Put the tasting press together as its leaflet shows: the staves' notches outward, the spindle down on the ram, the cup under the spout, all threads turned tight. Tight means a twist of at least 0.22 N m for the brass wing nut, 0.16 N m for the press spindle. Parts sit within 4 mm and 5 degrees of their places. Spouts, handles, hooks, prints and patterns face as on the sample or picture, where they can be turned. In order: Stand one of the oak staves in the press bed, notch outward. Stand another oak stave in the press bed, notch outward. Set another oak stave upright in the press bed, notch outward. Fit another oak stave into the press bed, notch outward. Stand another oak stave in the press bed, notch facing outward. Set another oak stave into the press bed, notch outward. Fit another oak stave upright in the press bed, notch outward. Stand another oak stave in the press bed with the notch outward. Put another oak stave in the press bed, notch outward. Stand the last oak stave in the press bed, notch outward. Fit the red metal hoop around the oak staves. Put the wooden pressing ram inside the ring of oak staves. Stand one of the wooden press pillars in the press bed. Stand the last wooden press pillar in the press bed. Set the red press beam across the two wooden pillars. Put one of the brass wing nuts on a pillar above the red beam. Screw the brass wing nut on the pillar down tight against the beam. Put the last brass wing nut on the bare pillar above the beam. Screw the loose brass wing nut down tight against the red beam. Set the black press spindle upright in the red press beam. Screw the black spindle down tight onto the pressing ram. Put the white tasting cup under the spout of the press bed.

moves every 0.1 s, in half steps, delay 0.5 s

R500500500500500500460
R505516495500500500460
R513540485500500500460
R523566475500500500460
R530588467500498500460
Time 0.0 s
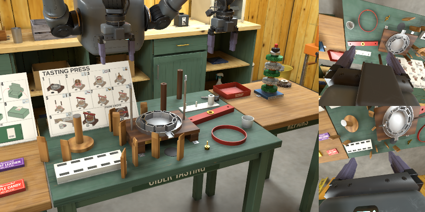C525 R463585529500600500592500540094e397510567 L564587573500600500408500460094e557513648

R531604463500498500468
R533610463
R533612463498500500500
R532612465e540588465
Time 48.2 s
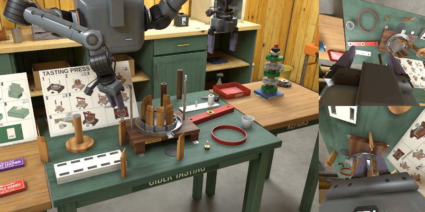C525 R460639543521594527422500563030e377543546 L564587573500600500408500460094e557513648

hold
R505518505500496500500e512502498
R510536508500494500500e524510495
R511546512500492500500
R511546512500492500500
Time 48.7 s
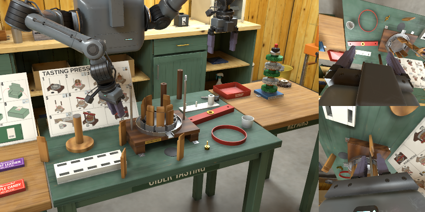C525 R460644543521594526422500563030e378548544 L564587573500600500408500460094e557513648

R508538509
R506526507
R501512504
R500504502
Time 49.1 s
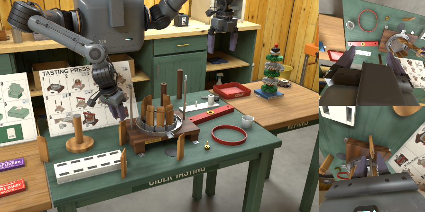C525 R461649544521594527420500560030e381549544 L564587573500600500408500460094e557513648

R500500500
R500500500500500500470
hold
hold
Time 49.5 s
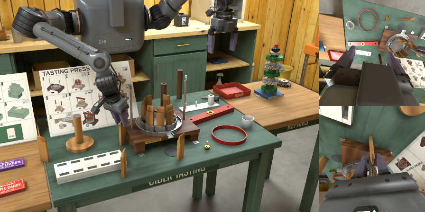C525 R463657546520594528419500558030e385553543 L564587573500600500408500460094e557513648

hold
hold
hold
hold
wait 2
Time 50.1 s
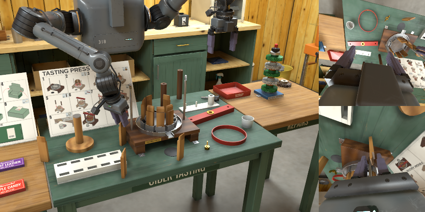C525 R463657546520594528419500558018e385554542 L564587573500600500408500460094e557513648

hold
R500470500
R500438500
R502416498500498500500
R505406497500492500500e497442517
R526406487496470501500
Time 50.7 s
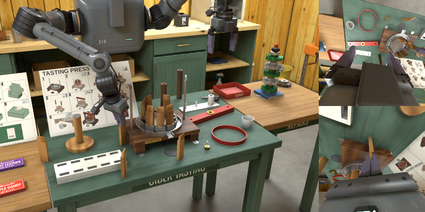C525 R463657546520594528419500558006e385554542 L564587573500600500408500460094e557513648

R550412477495446503500
R570412482495430505500
R577410496496426503500
R568412531498424502500
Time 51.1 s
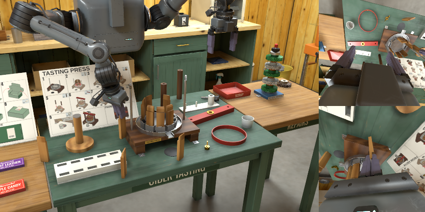C525 R463646546520594528418500558006e382548544 L564587573500600500408500460094e557513648

R551422561502426502500e600434581
R531448573506438501500
R516480566506452501500
R507522542504472501500
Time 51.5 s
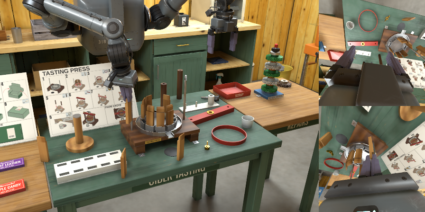C525 R472625542508595530403500525006e399533550 L564587573500600500408500460094e557513648

R501556516502488502500
R501576504
R500582500
R500576500
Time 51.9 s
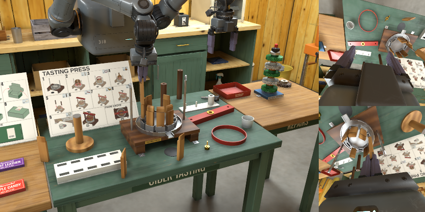C525 R484609553491595531404499473006e420520566 L564587573500600500408500460094e557513648

R500560498
R500532498
R500510500
R500500500
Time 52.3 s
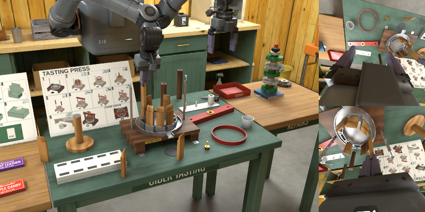C525 R485619559485594531409499459006e425524565 L564587573500600500408500460094e557513648

hold
hold
hold
R500512500
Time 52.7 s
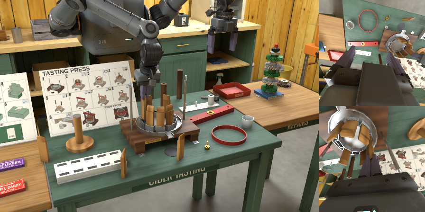C525 R485632559486594531408499460006e427531561 L564587573500600500408500460094e557513648

R500524500
R500530500
R500530500
R500534500
R500532500
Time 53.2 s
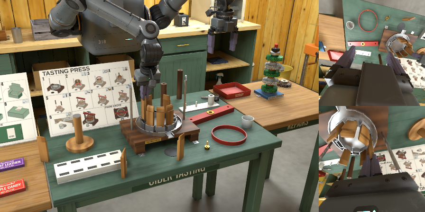C525 R485632559486594531408499460006e427531561 L564587573500600500408500460094e557513648

R500520500
hold
hold
R498504502500500498515
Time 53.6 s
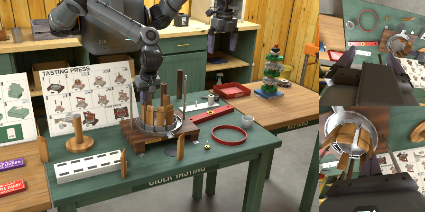C525 R485639559486594531408499460006e428535560 L564587573500600500408500460094e557513648

hold
hold
hold
hold
R502500498
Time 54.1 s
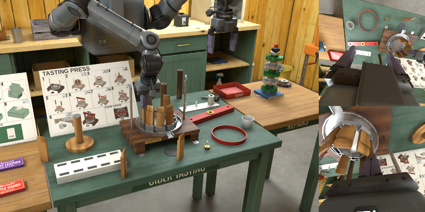C525 R485642558486594531408499460006e429538559 L564587573500600500408500460094e557513648

hold
R500500500
hold
hold
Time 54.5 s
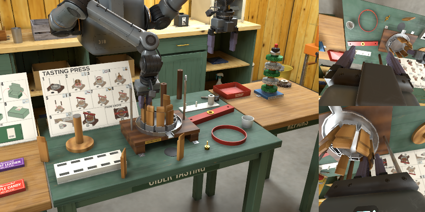C525 R485642559486594531408500460021e428538558 L564587573500600500408500460094e557513648

R502496498
R504476491
R504456481500502500509
R499454457494508501500
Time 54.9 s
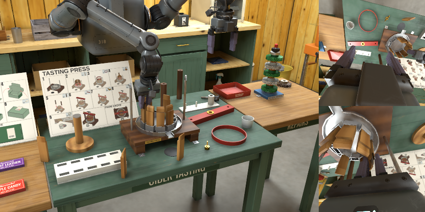C525 R485642559486594531408500460021e428538558 L564587573500600500408500460094e557513648

R490464431488516502500
R480476402484522501500e484500491
R474488383482528500500e481522477
R468500376482530500500e482536473
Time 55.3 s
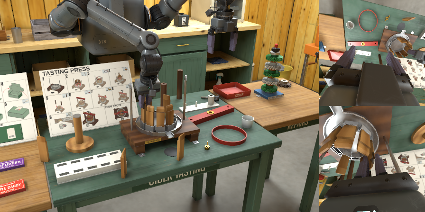C525 R485639557486594531408500460021e428535559 L564587573500600500408500460094e557513648

R468508376481530498500e487538474
R466514376481530498500e489544476
R466522376481530498500
R470534384481528498500
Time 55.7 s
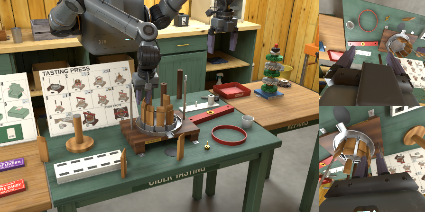C525 R483632543489596525405497470030e426534559 L564587573500600500408500460094e557513648

R475542397483526495500e505562485
R481548428487522495500e497556484
R490546459489516496500e493546487
R498528482e497522495
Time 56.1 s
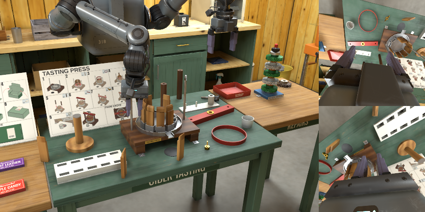C525 R476633516495599514400495494030e423542554 L564587573500600500408500460094e557513648

Re498504498
hold
hold
hold
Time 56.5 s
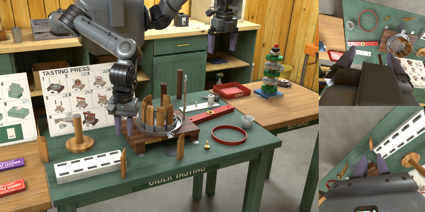C525 R469643494499600502401499516030e423557550 L564587573500600500408500460094e557513648

R502520500
R502540500
R500550500e508542498
R500548498e508542500
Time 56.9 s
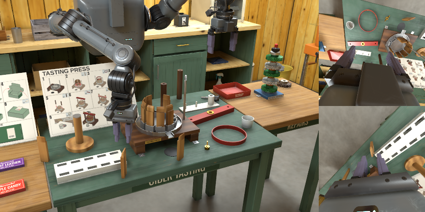C525 R469645492500600500401500517030e423557550 L564587573500600500408500460094e557513648

R500540500e506532499
R502528500
R502514500
hold
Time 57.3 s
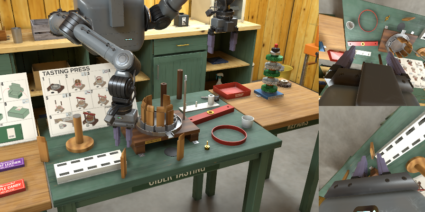C525 R469652492500600500401500517030e424563549 L564587573500600500408500460094e557513648

hold
R500500500500500500470
R500500500
hold
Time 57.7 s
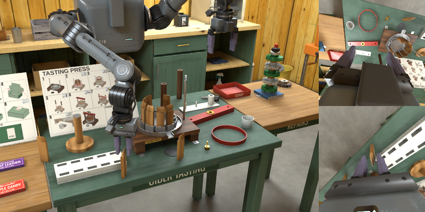C525 R470658492500600500401500517030e425567550 L564587573500600500408500460094e557513648

hold
hold
hold
hold
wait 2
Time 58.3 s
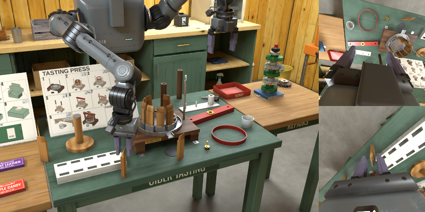C525 R470658492500600500401500517023e425568550 L564587573500600500408500460094e557513648

hold
R504474509500506500500
R507446523500512500500
R514426546500524500500
R524418575500536500500
R531414592500540500500e461426500
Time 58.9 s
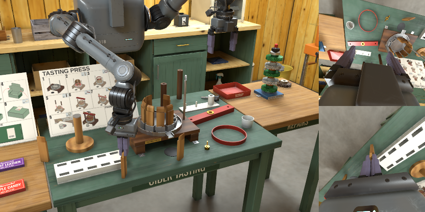C525 R470658492500600500401500517006e425568550 L564587573500600500408500460094e557513648

R532416597502540500500e476414513
R531420602502542500500e488416521
R531424602502544500500e495422527
R534426603502544500500e505426534
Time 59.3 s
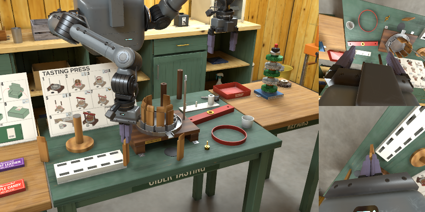C525 R472646500500600500405500531006e420560548 L564587573500600500408500460094e557513648

R534428607502542502500e509436535
R535432609502542502500e514442538
R535436609502542500500e517442543
R535440611502542500500e519448545
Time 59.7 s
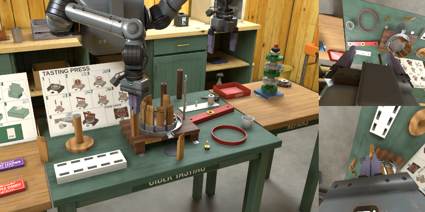C525 R480626524501600499421501562006e413538551 L564587573500600500408500460094e557513648

R538444615502542500500e524452548
R538460617502542502500e531468543
R538478615502540502500e537488531
R532510596502536500500
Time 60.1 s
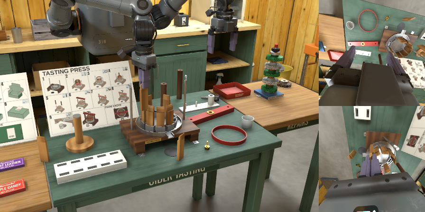C525 R487612544500600500441500581006e414528557 L564587573500600500408500460094e557513648

R523542571502532500500
R512572538500522500500
R505586513500512500500
R501592504502506500500
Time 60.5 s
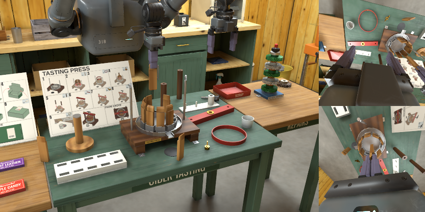C525 R495602569500600500469500595006e420518567 L564587573500600500408500460094e557513648

R500588500e517544482
R500576500
R500560500
R500534500
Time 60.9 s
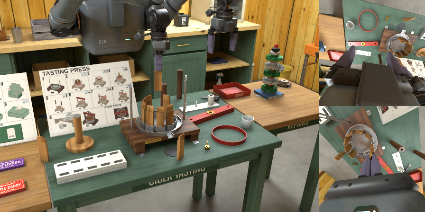C525 R499613582500600500489500599006e428523568 L564587573500600500408500460094e557513648

hold
hold
hold
hold
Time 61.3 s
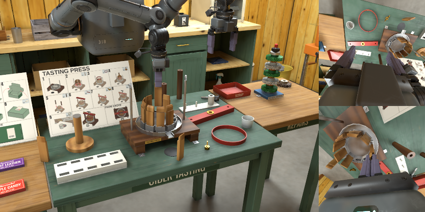C525 R499631582500600501491499600006e432533564 L564587573500600500408500460094e557513648

R498510498498500500500
R495520497498498498500
R496528499
R498530498500500500500
R500532500
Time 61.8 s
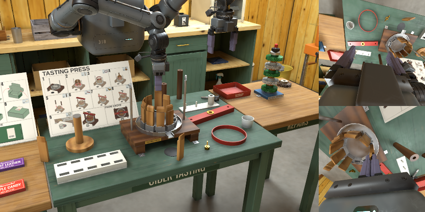C525 R499633582500600501491499600006e433536563 L564587573500600500408500460094e557513648

R500530500
R500518500
hold
hold
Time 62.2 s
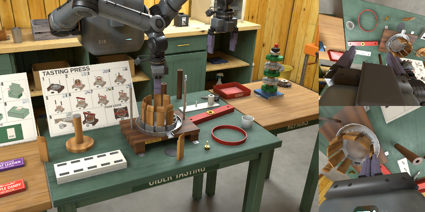C525 R499638582500600500490500599006e433538562 L564587573500600500408500460094e557513648

R500502500500500500515
hold
hold
hold
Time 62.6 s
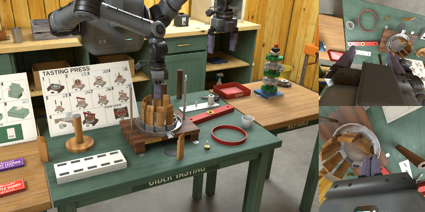C525 R499643582500600500490500600006e435542561 L564587573500600500408500460094e557513648

hold
hold
hold
hold
R500474500 L486514482500510500460
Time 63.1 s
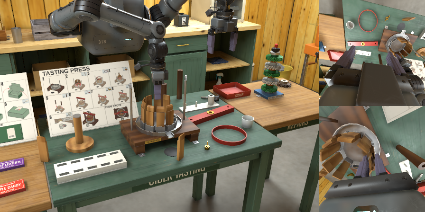C525 R499643582500600500490500600021e435542561 L564587573500600500408500460094e557513648

R497446496500496500500e485462507 L470532463500520500460
R484428481496480499500e467442507 L455548442500528500460
R465420466491462498500e445434501 L447558429500534500500
R442420449489448498500e422430496 L440564425500538500500
R427426433490442500500e405434495 L437568423498540500460e476540423
R419434425488440500500e397442497 L439570423498540500461e472548422
R416442421488440500500e394452499 L442570424500540500500e465552421
